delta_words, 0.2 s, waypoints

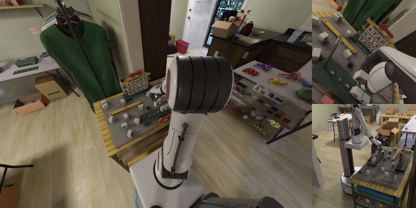R 5 640 585, 7 100 6, -64 0 77, 21, tips 21 43 176, 34 86 178, 8 85 177, -15 61 79, -31 59 72. Base. Head -31 49. Camera 804, 0 75 66, 100 0 0

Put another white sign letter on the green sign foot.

R right 13 down 14 near 15 tipnear 1 cw 6 tipright 1 close 15t502524492i498488496m499488495r500501500l501499500
